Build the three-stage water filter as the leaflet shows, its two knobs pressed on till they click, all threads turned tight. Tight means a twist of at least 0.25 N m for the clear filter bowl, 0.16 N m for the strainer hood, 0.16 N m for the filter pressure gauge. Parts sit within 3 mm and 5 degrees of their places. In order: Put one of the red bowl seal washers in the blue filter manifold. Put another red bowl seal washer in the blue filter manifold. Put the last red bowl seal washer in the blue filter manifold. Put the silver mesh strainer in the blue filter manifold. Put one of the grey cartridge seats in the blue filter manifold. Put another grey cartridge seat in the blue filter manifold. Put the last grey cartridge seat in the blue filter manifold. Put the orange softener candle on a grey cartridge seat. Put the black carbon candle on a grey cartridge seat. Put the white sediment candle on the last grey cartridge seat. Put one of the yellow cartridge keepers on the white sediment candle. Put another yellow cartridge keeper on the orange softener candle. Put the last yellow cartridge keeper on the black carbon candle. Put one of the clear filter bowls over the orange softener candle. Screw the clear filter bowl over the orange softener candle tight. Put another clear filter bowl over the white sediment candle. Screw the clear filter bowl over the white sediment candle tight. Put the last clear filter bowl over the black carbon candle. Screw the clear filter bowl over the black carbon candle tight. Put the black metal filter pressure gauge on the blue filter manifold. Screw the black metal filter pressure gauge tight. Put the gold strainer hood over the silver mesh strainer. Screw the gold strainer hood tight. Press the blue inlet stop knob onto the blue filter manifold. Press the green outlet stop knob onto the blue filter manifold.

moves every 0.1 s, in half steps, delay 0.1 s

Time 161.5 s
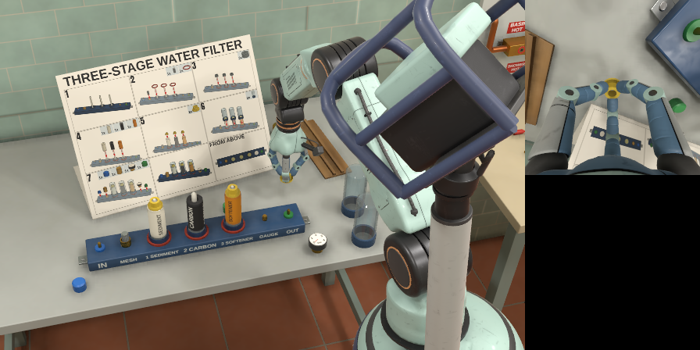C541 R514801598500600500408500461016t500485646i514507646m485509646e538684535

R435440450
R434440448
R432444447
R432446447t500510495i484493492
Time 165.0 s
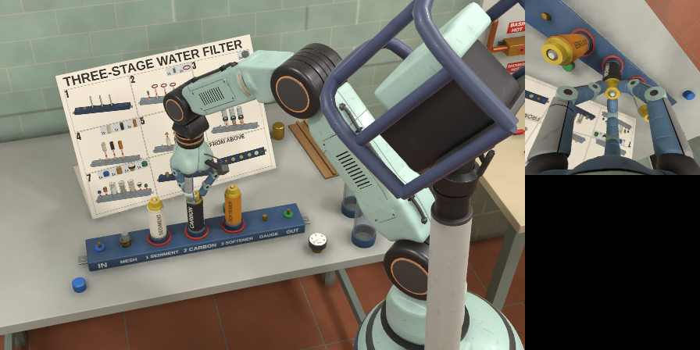C541 R462780554500600500408500461022t500481646i516509646m482510646e521673506

Rt500494501i506504500
Ri504502500m498501500
R502498499t500495500i505503500m496502500
R507484502500498500500t500484500i514508500m487507500
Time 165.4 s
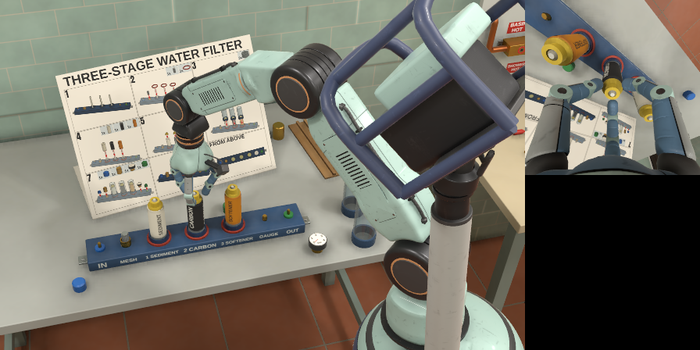C541 R462780554500600500408500461035t500475646i522513646m478513646e521673506

R519470506500494500500t500483500i515509500m485508500
R545464514500488500500i512507500
R573464524500482500500
R592470530498476501500t500498500
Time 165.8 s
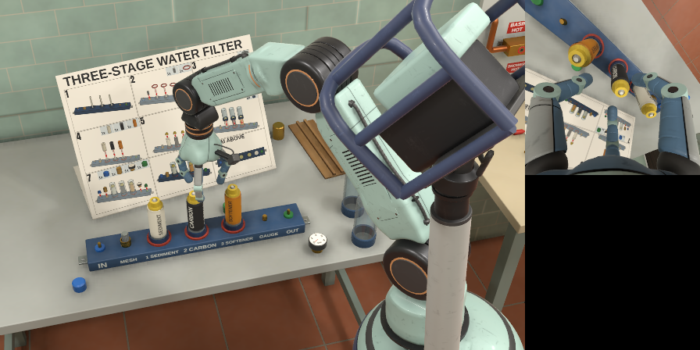C541 R472773557500600500412500453068t500458647i536521647m464521646e528667505

R602480533498474501500
R606488534500472500500
R606494534501470497500
R608500533501470497500
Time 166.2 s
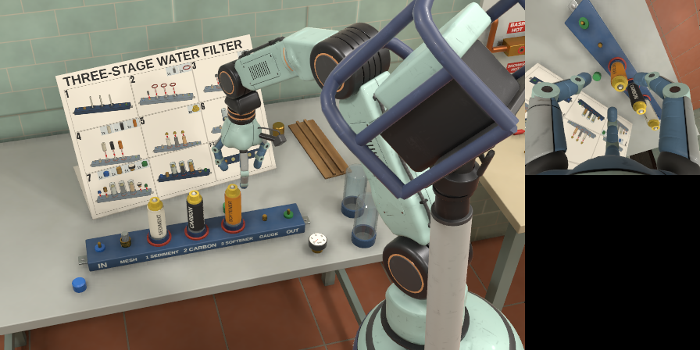C541 R495769564499600500424499435069t500457647i537521646m463521646e539661504

R606504534499472498500
R604508535500470500500
R606514534500470500500
R606516532501470497500
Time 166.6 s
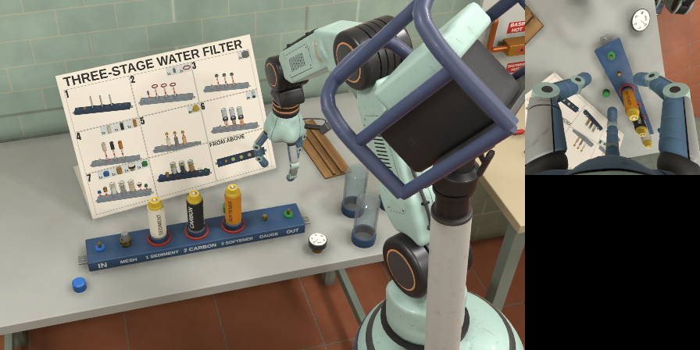C541 R519771571499600500440499420069t500457647i537521646m463521646e548658506

R606516532501470497500
R606516532500470500500
R605516530500472500500
R598516528501476497500
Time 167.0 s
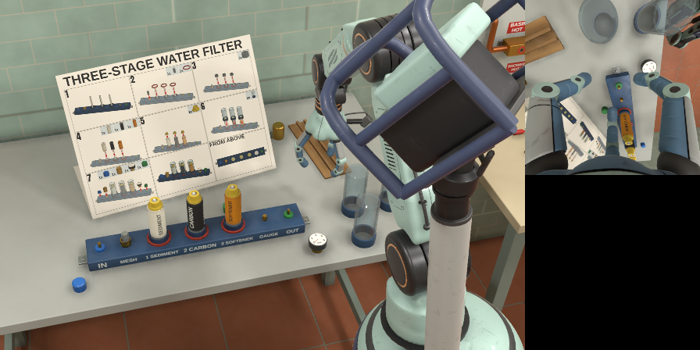C541 R543775577499600499459499409069t500457647i537521646m463521646e555658510

R586514524501478497500
R563512519501484497500
R542512511499490498500
R521508506
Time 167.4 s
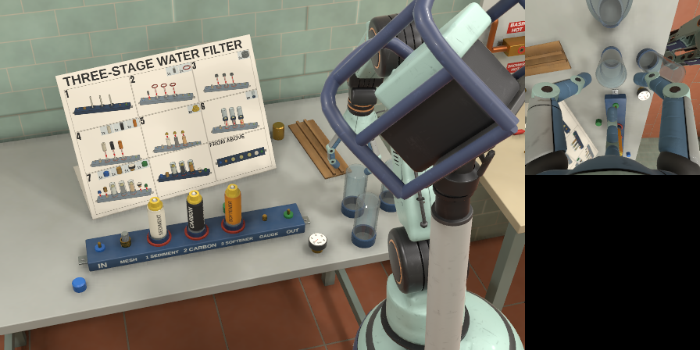C541 R558778581500600499471499404069t500457647i537521646m463521646e560660514

hold
R500498500502500499500
hold
R500502500
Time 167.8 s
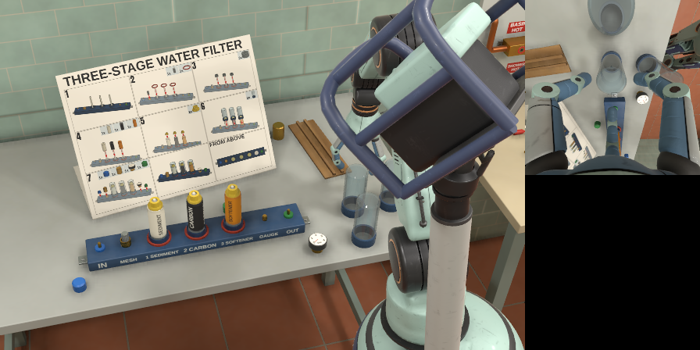C541 R559778581500600500471500404069t500457647i537521646m463521646e560660514

R499512503
R499524503
R501534502
R500538500
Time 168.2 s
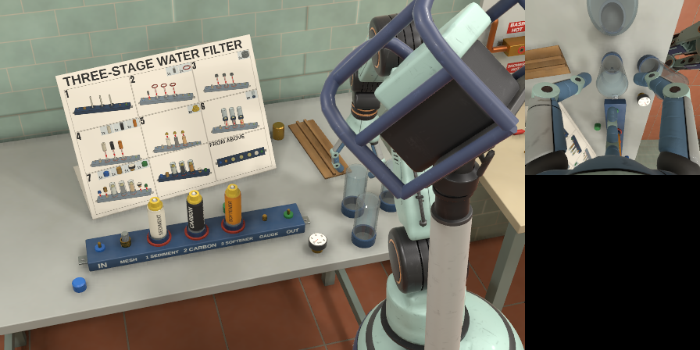C541 R559783582500600500471500404069t500457647i537521646m463521646e560661517

R500532500
R500522500
R500510500
hold
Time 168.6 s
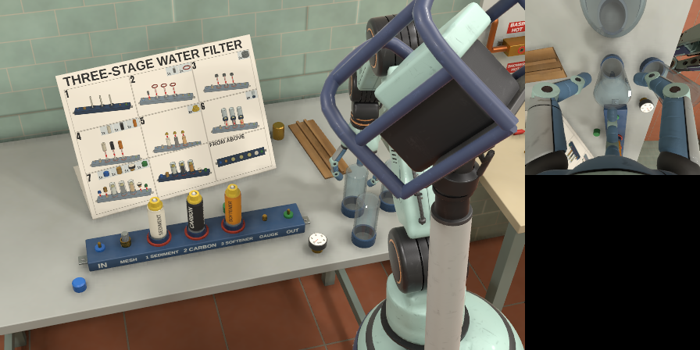C541 R559788582500600500471500404069t500457647i537521646m463521646e559663520

hold
Rt500505500i496497500m504498500
hold
Rt500505500m504498500
Rt500505500i496498500m504498500
Rt500505500i496498500m504498500
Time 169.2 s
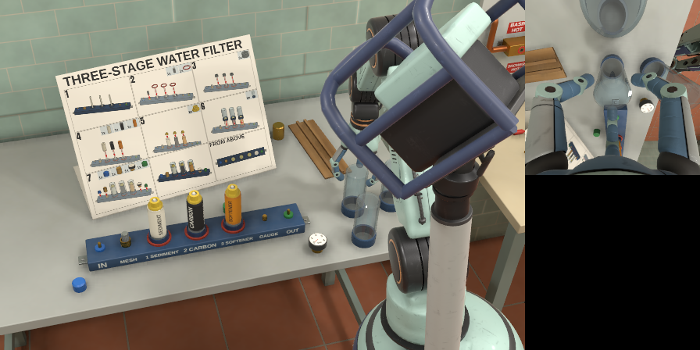C541 R559788582500600500471500404060t500462647i533519647m466519646e559663520

Rt500505500i496498500m504498500
Rt500505500i496498500m504498500
Rt500501500i496498500m504498500
Rt500501500i499499500m501499500
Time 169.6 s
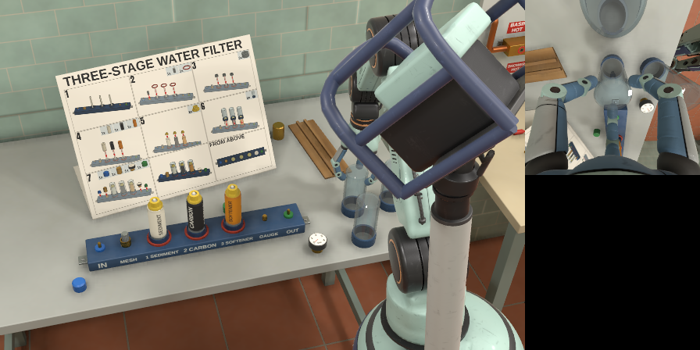C541 R559788582500600500471500404050t500468647i529517647m471517647e559663520

Rt500507498i492495498m508495498
Rt500514495i484491494m515491494
Rt500517494i480489492m520489492
R497498499
R488488496500498500500t500515495i481489492
R476474491500494500500
R454462484500488500500
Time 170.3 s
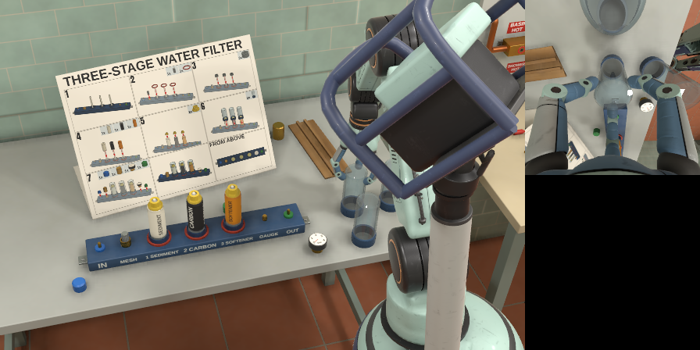C541 R557786581500600500472500404049t500469646i528516646m471517646e559662518

R434452478500484500500
R422448476500480500500
R419446472500476500500
R419446472498474501500
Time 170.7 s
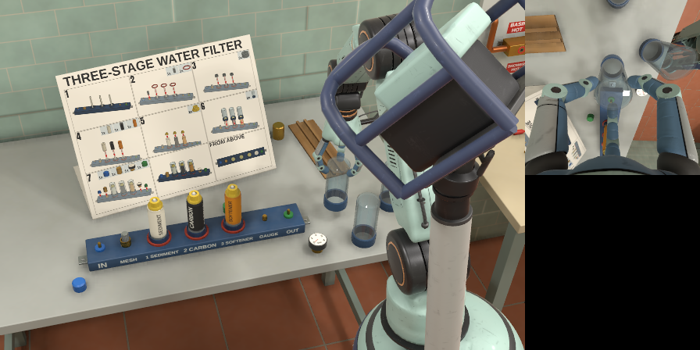C541 R542776577500600500485500401049t500469646i528516646m471517646e554658508

R422444474499474503500
R422440476499472503500
R425436477500472500500
R425436479500474500500
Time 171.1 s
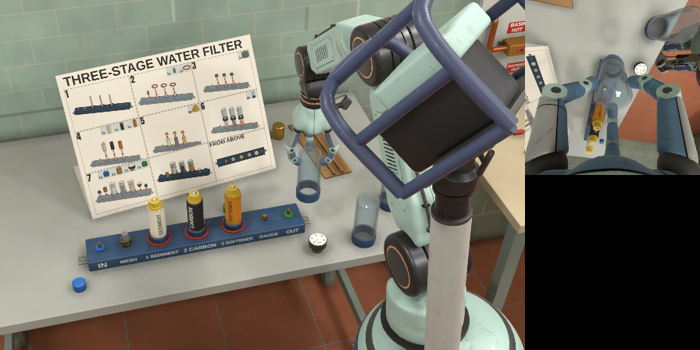C541 R524763571500600500506500400049t500469646i528516646m471517646e551655500

R425436479499474503500
R423440477499474503500
R420446476498474501500
R413458474500474500500
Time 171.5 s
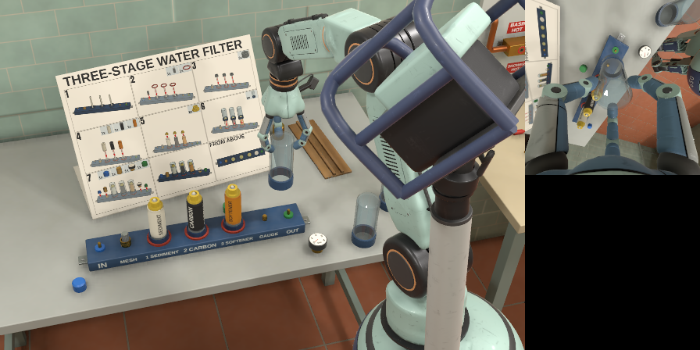C541 R508749567500600500526500403049t500469646i528516646m471517646e548655496

R409472476500476500500
R419486479498478501500
R431498483499480503500
R454508488501486502500
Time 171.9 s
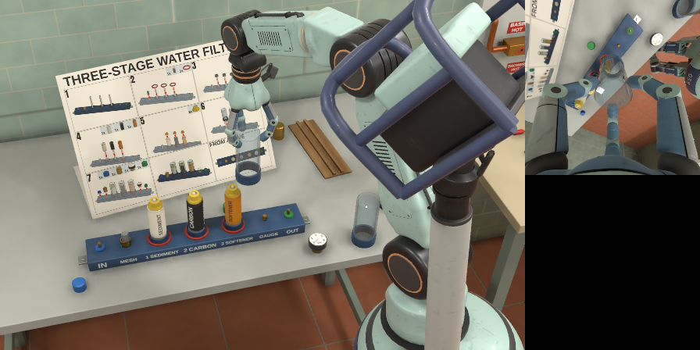C541 R489744562501600500543500410048t500469646i528516646m471517646e542657498

R474514492
R491510497498498501500
hold
R500500500501500502500
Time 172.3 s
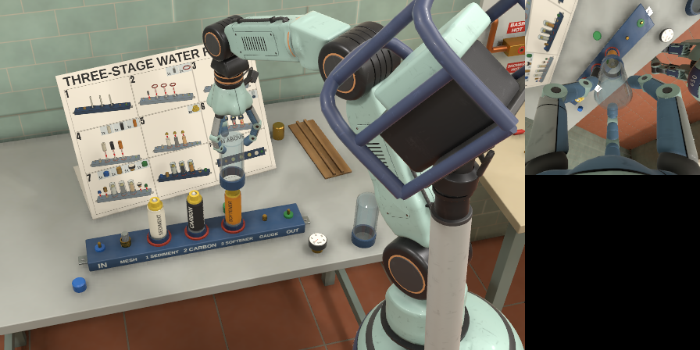C541 R484746561500600499547499412048t500469646i528516646m471517646e540658499

R500500500
hold
R500502500
R500510500
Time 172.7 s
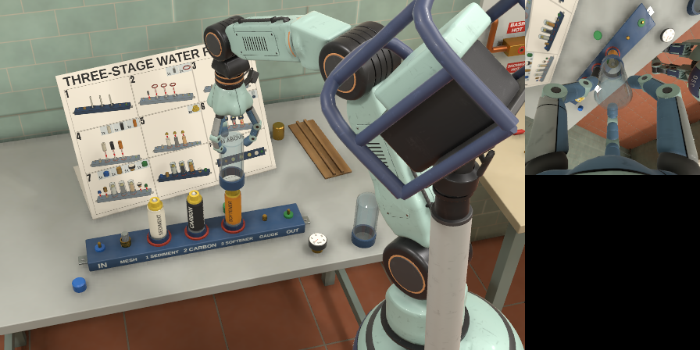C541 R484746561500600500547500412048t500469646i528516646m471517646e540658498

R499518498
R499522498
R500524500
R500540500
